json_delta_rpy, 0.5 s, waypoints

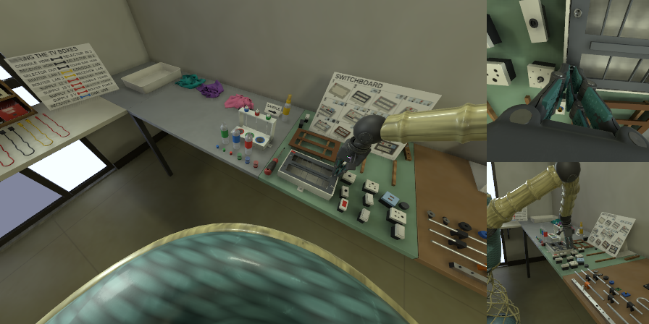R 632 -232 58, 12 -6 -99, 45 89 0, 7. Base. Camera 123 23 602, 60 20 -77, 31 -95 0

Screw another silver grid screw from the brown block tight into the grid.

{"arm": {"position": {"x": -18.0, "y": -9.9, "z": -1.9}, "rotation": {"roll": -0.1, "pitch": 0.2, "yaw": -62.4}, "grip": 0.00}}
